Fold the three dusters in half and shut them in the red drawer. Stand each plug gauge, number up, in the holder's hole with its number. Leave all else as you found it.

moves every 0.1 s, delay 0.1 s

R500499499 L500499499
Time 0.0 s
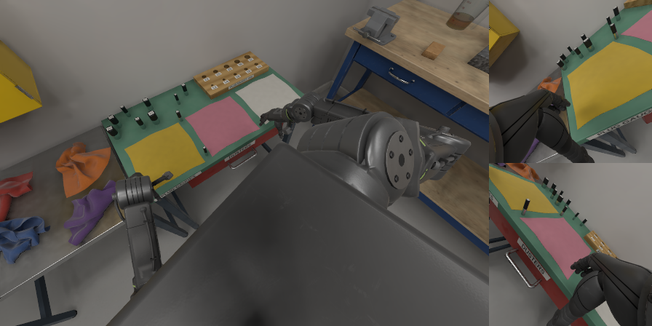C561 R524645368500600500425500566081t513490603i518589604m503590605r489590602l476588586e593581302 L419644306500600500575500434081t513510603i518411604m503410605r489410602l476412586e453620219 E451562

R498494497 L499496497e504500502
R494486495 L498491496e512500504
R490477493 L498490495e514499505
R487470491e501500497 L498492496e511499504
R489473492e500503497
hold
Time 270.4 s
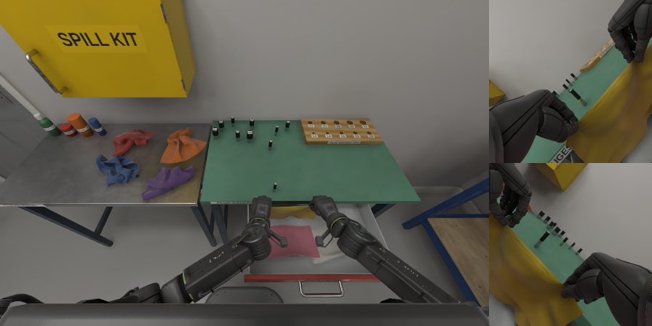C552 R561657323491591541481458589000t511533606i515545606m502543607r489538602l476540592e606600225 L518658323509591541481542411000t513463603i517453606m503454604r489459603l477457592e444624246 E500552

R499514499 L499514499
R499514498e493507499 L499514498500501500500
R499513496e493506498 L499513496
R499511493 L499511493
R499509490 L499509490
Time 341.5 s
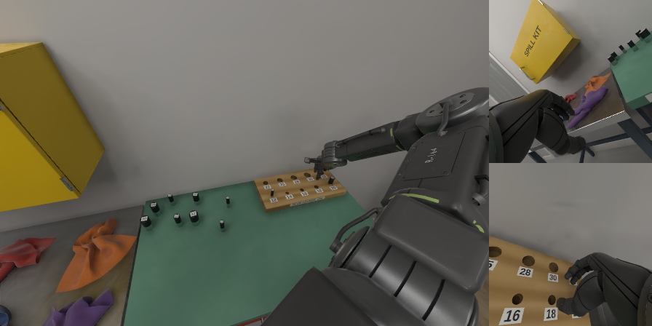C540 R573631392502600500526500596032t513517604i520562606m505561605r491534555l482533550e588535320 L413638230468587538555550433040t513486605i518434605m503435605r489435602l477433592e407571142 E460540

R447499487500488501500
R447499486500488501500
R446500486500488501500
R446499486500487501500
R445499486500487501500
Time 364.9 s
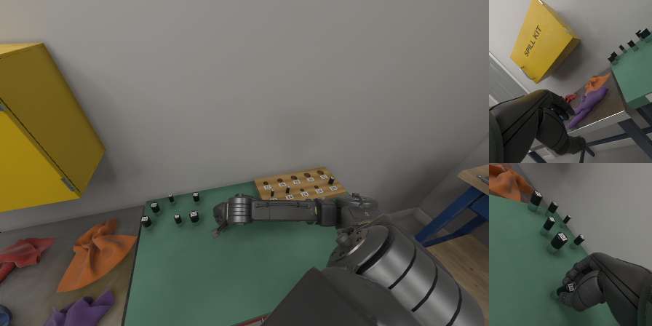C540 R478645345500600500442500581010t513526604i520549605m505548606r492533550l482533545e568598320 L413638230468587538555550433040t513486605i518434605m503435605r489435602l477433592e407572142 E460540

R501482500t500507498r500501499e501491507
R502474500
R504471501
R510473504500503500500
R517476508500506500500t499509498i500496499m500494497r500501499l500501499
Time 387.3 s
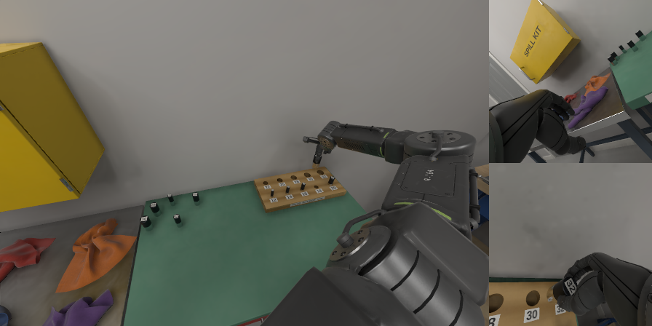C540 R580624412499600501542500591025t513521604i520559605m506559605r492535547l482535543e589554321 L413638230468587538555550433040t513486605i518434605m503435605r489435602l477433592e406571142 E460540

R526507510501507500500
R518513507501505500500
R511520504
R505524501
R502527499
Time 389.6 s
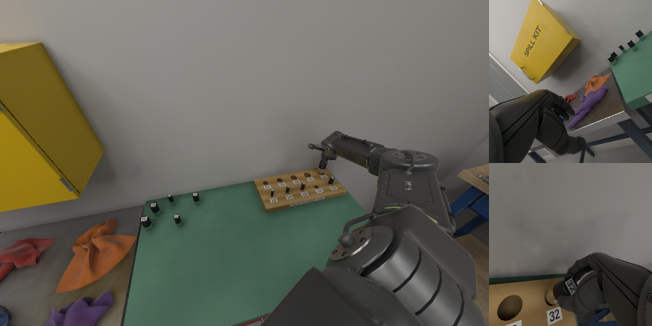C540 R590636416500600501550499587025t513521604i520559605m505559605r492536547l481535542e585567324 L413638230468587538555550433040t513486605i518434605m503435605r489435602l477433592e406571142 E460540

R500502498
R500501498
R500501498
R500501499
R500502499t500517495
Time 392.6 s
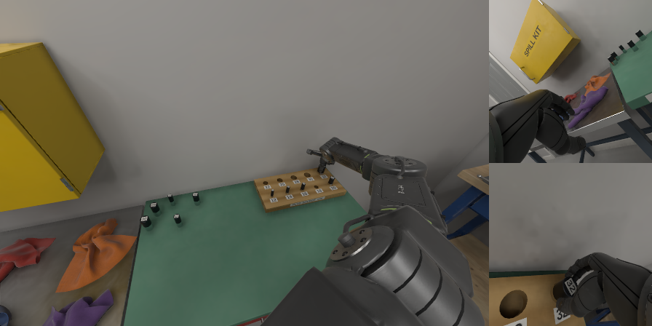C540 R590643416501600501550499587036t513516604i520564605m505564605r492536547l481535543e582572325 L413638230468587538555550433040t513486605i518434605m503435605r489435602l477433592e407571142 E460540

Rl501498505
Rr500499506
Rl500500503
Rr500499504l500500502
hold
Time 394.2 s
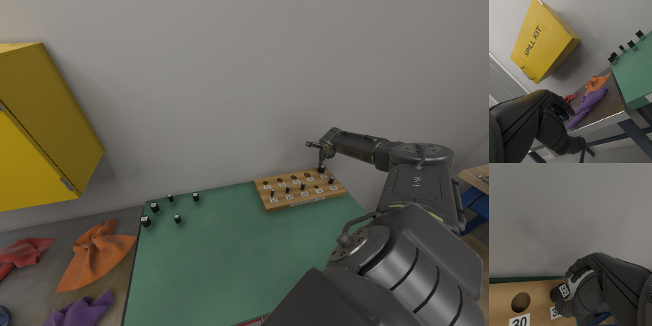C540 R585631414501600501546498589039t513514604i520565605m505565605r492534555l482533550e588561323 L413638230468587538555550433040t513486605i518434605m503435605r489435602l477433592e407571142 E460540

R459499481500489501500
R458499480500489501500
R457499479499489501500
R456499479499489500500
R455499479499488500500
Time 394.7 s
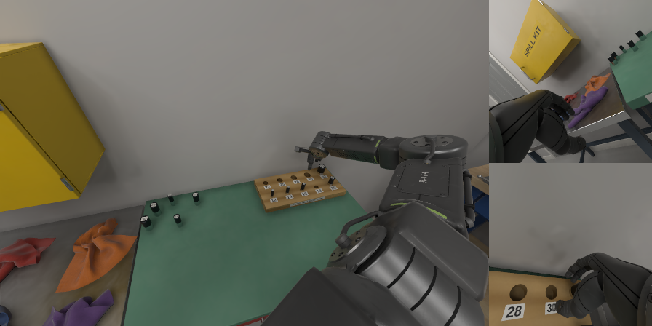C540 R569631407501600502533498594039t513514604i520565605m505565605r492534555l482533550e589556321 L413638230468587538555550433040t513486605i518434605m503435605r489435602l477433592e407572142 E460540

R453499479500488500500
R453499478500487501500
R452499478500487501500
R451499477500487501500
R450499477500487501500
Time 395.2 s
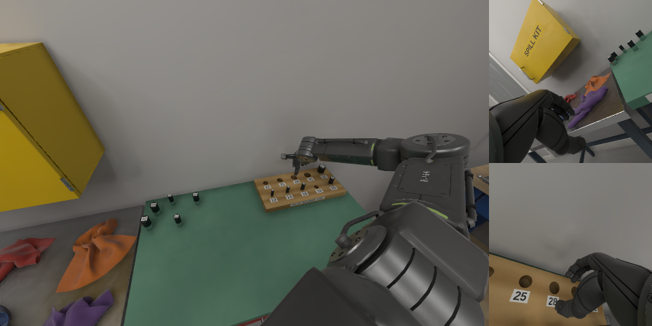C540 R552631400501600501518499598039t513514604i520565605m505565605r492534555l482533550e589555321 L413638230468587538555550433040t513486605i518434605m503435605r489435602l477433592e407571142 E460540

R449499477500487500500
R449499477499487500500
R449499477499487500500
R449499477500487501500
R448499477500486501500
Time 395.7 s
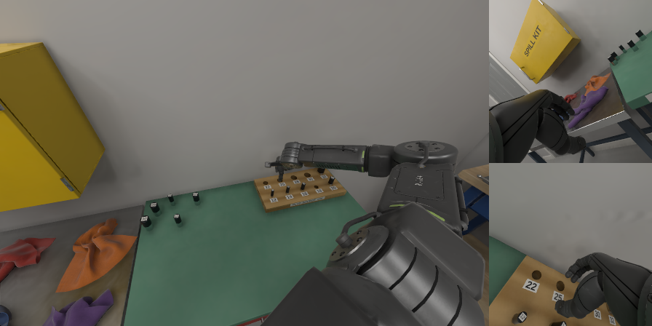C540 R535631392501600501503499600039t513514604i520565605m505565605r492534555l482533550e588561323 L413638230468587538555550433040t513486605i518434605m503435605r489435602l477433592e407571142 E460540

R448499476500486501500
R448499476500486500500e484525507
R448499476500486500500e482524508
R448499476500486500500
R448499476500486500500
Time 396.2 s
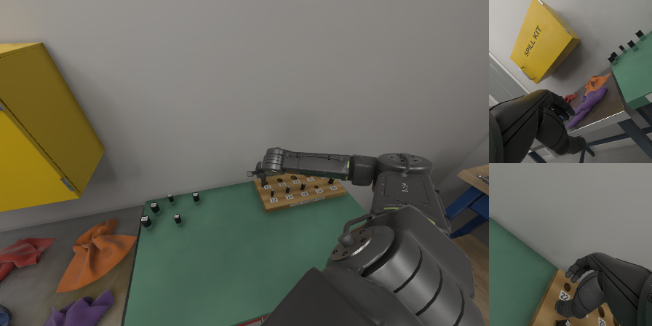C540 R513631383501600501484499599039t513514604i520565605m505565605r492534555l482533550e583570325 L413638230468587538555550433040t513486605i518434605m503435605r489435602l477433592e407572142 E460540

R448499477500487501500
R449499476499487501500
R450499477500487501500
R450499477500487500500
R451499477500487500500
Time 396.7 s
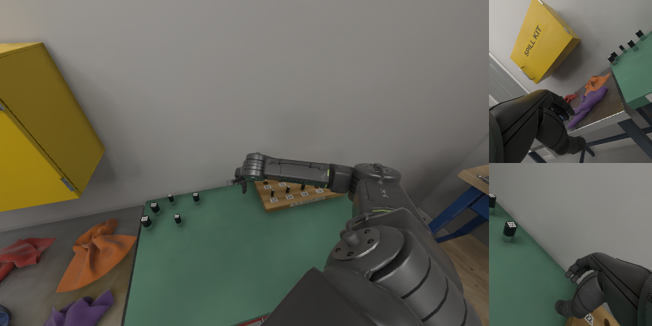C540 R494631375500600501467499594039t513514604i520565605m505565605r492534555l482533550e574580328 L413638230468587538555550433040t513486605i518434605m503435605r489435602l477433592e407572142 E460540

R451499477500487500500
R452499478500487501500
R453499478500487500500
R454499479500488501500
R454499479500488500500
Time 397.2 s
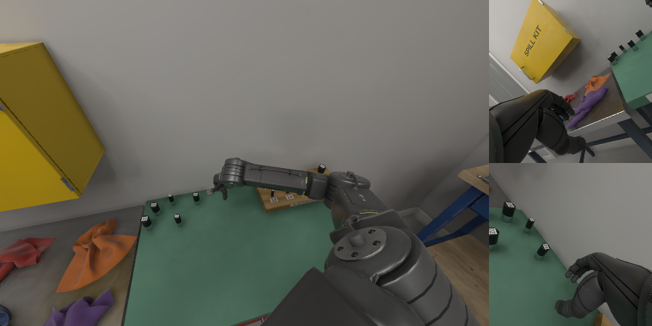C540 R475631367500600501451500587039t513514604i520565605m505565605r492534555l482533550e561589330 L413638230468587538555550433040t513486605i518434605m503435605r489435602l477433592e407572142 E460540

R455499479500488501500
R456499480500488500500e465508504
R458499480500489501500
R459499481500489500500
R461499481500490500500
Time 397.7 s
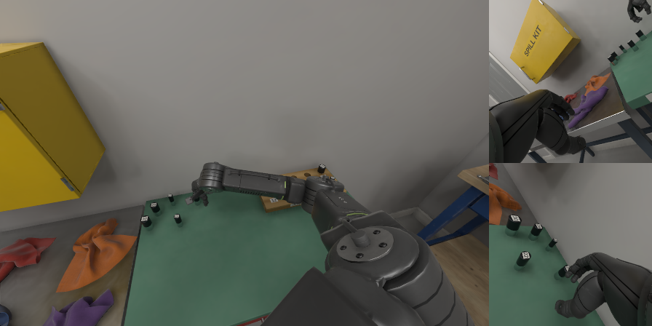C540 R458631360500600500439500579039t513514604i520565605m505565605r492534555l482533550e548593332 L413638230468587538555550433040t513486605i518434605m503435605r489435602l477433592e407571142 E460540

R462499482500490500500
R463499483500490501500
R465500484500491501500
R469502485500492501500
R475507487500493500500
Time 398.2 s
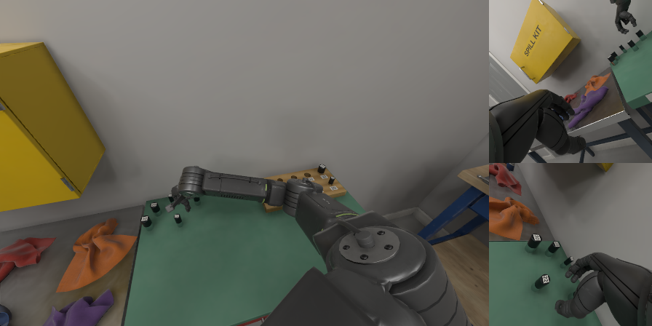C540 R444631353500600500429500570039t513514604i520565605m505565605r492534555l482533550e536595332 L413638230468587538555550433040t513486605i518434605m503435605r489435602l477433592e407571142 E460540

R483515491
R491520495
R497518498
R500511499500499501500
hold
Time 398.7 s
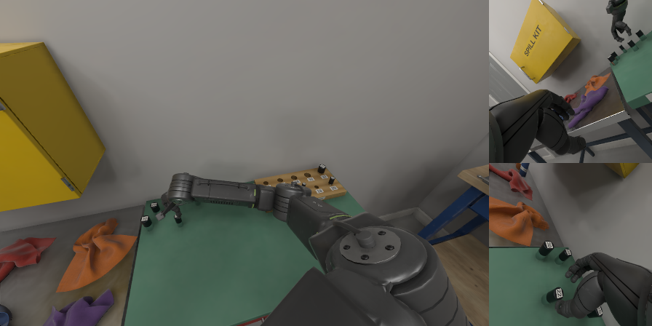C540 R437636350501600500425500566039t513514604i520565605m505565605r492534555l482533550e530598330 L413638230468587538555550433040t513486605i518434605m503435605r489435602l477433592e407571142 E460540

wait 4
R501500500
hold
R502501501
hold
hold
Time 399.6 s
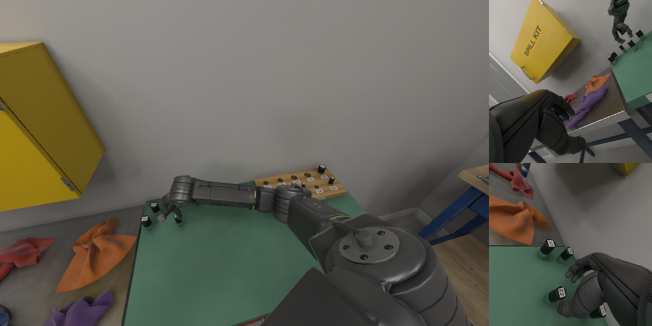C540 R437637350500600500424500565039t513514604i520565605m505565605r492534555l482533550e530598329 L413638230468587538555550433040t513486605i518434605m503435605r489435602l477433592e407571142 E460540

hold
hold
R501502499t500501500i500499500m500499500
R501506499t500506499i499496499m500497499r500500499l500500499
R501509499t500502500i500497500m500498500r499500500l501500500
R502512500t500504500i500497500m500497500
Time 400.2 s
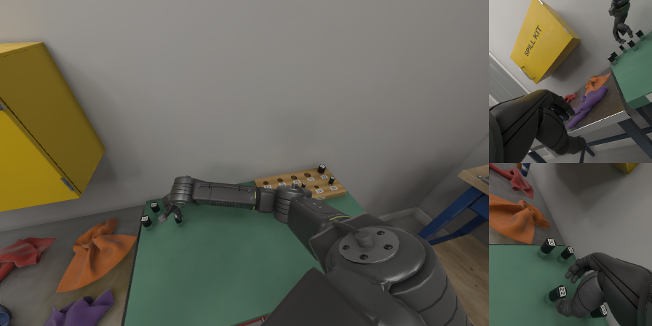C540 R437638350500600500424500565034t513516604i520563605m505563605r492534555l482533550e530598329 L413638230468587538555550433040t513486605i518434605m503435605r489435602l477433592e407571142 E460540

R502513500t500510499i500495500m500494499r500501498l500500499
R502514500t499500500i500501500m500499500r500500501l500500501
R502513500i500502500m500501500r500500501
R502511500t500494501l500500501
R502508500
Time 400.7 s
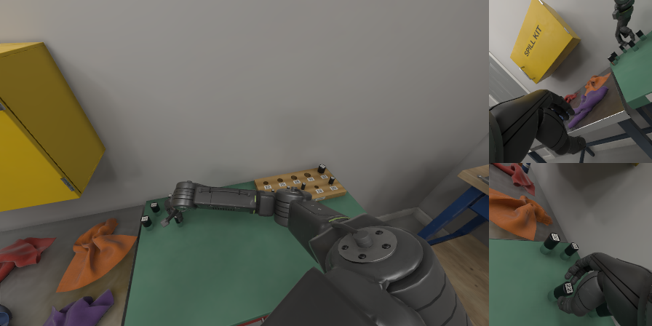C540 R437643350500600500424500565031t512518604i520562605m505561605r491534556l482533550e531600328 L413638230468587538555550433040t513486605i518434605m503435605r489435602l477433592e407571142 E460540

hold
hold
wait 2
Rt500504500i500497500m500498500
Rt500506500i500495500m500495500
Rt500506500i500495500
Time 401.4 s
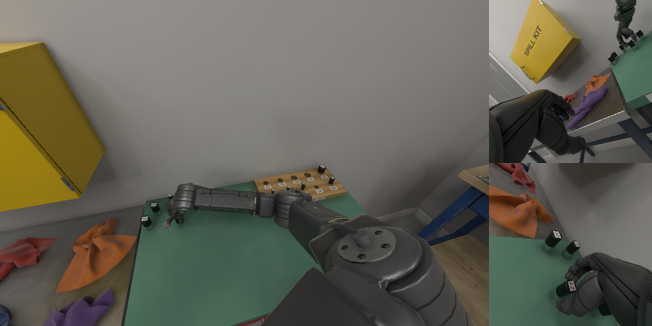C540 R437645350500600500424500565032t513517605i520562605m505561605r491534556l482533550e531601327 L413638230468587538555550433040t513486605i518434605m503435605r489435602l477433592e407571142 E460540

Rt500505500i500495500m500495500
Rt500505500i500495500m500495500
Rt500504500i500495500
Rt500505500i500495500
Rt500504499i499499500
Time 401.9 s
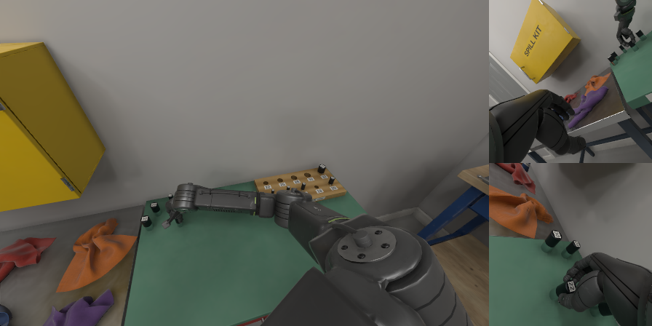C540 R437645350500600500424500565018t513524605i520555605m505555605r491534556l482533550e531601327 L413638230468587538555550433040t513486605i518434605m503435605r489435602l477433592e407571142 E460540

Rt500509497i499497498m500497498r500500498l501500498
Rt501513495i499494497m500494497
Rt501513496r500500497
Ri499493498m500493498l501500498
Rr500500498
Rr500500498l500500498
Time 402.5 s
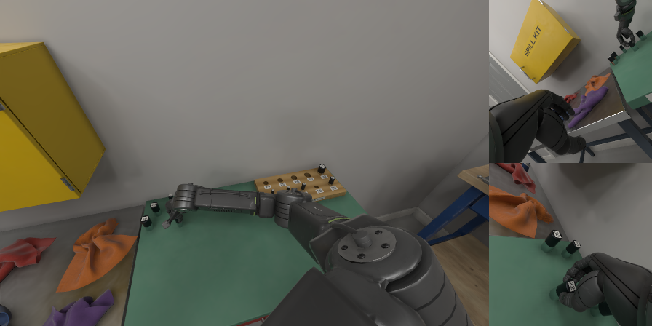C540 R437645350500600500424500565015t513526604i520554605m505554605r491534553l482533548e531601327 L413638230468587538555550433040t513486605i518434605m503435605r489435602l477433592e407571142 E460540

Rr500500498l500500498
hold
Rr500500498l500501498
R501497500
R501490500
R501481500r500501498l500501498e500492506
R501473499e499489508
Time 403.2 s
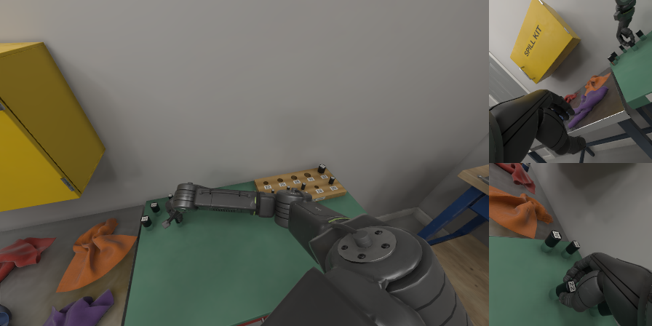C540 R437645350500600500424500565015t513526604i520553605m505554605r492533549l482534544e531601327 L413638230468587538555550433040t513486605i518434605m503435605r489435602l477433592e407571142 E460540

R501468499
R501466499
R503465501t502513496r500501499
R506468503500501500500
R511472506500503500500e507484511
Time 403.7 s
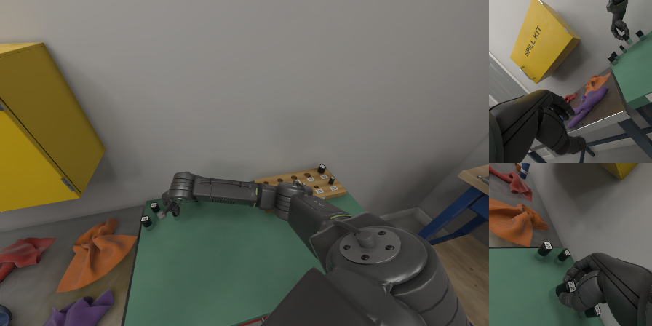C540 R437634350500600500424500565015t513526604i520553605m505554605r492535547l482535543e531597330 L413638230468587538555550433040t513486605i518434605m503435605r489435602l477433592e407572142 E460540

R518478510500506500500e513480513
R525484513500509500500e520477515
R532490517500511500500e525477513
R537494520500512500500e529482509
R540496522500513500500e530487505
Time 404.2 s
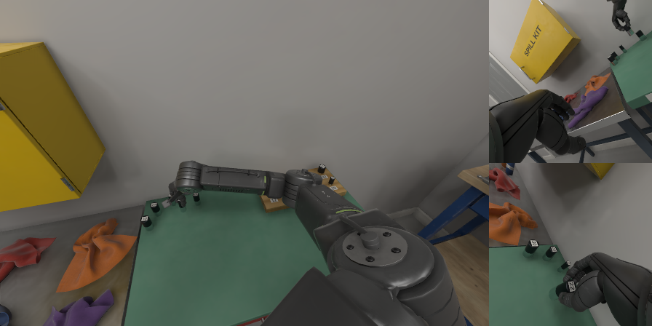C540 R445626355500600501431499572015t513526604i520553605m505554605r492535547l482535543e536590335 L413638230468587538555550433040t513486605i518434605m503435605r489435602l477433592e407571142 E460540

R542498522499513499500e531490502
R543499523499514499500e531491500
R543499523500514499500
R543498524500515500500
R544498524500515500500
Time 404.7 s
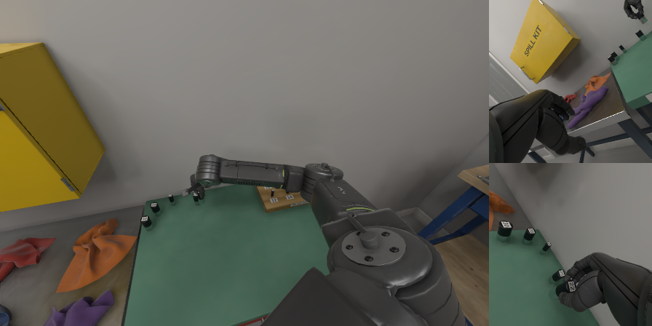C540 R459626362500600500443500582015t513526604i520553605m505554605r492535547l482535543e548586336 L413638230468587538555550433040t513486605i518434605m503435605r489435602l477433592e407572142 E460540

R545498525500515500500
R545498525500515500500
R545498525500515499500
R545498525500515499500
R545498525500515499500
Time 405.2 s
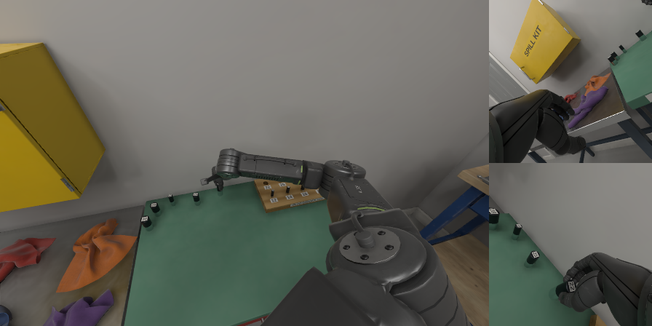C540 R477625373500600500462500592015t513526604i520553605m505554605r492535547l482535543e559582334 L413638230468587538555550433040t513486605i518434605m503435605r489435602l477433592e407572142 E460540

R545498525501515500500
R545498524501515500500
R544498524500514500500t500513496i499494499m500493497r500501500
R543498524500514500500
R542498523500514499500e518484496
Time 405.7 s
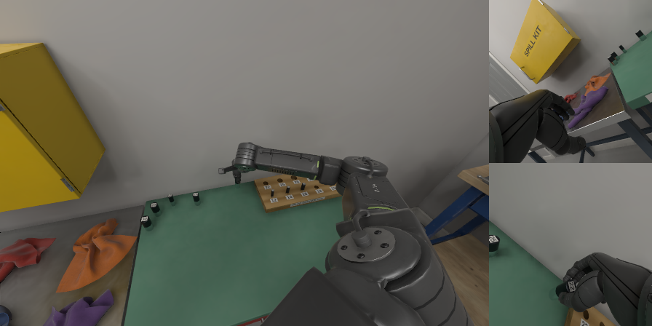C540 R493625382500600500480500598015t513526604i520553605m505554605r492536547l482535543e569578332 L413638230468587538555550433040t513486605i518434605m503435605r489435602l477433592e407572142 E460540

R542498523500514499500
R541498522500514499500
R540498522500514500500
R539498521500513500500
R538498520501513500500
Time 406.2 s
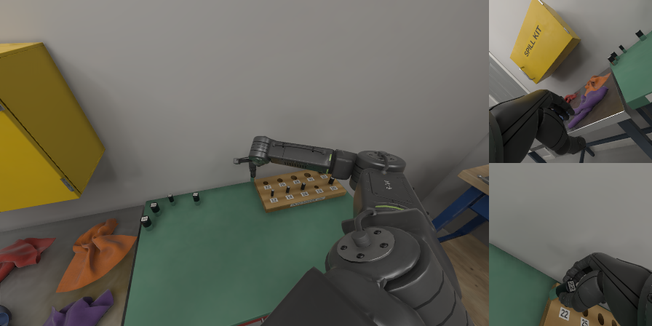C540 R509625391500600499498501600015t513526604i520553605m505554605r492536547l482535543e575572330 L413638230468587538555550433040t513486605i518434605m503435605r489435602l477433592e407572142 E460540

R536499519501512500500
R531502516501510499500
R525507513500508500500
R517515509500506500500
R510521505
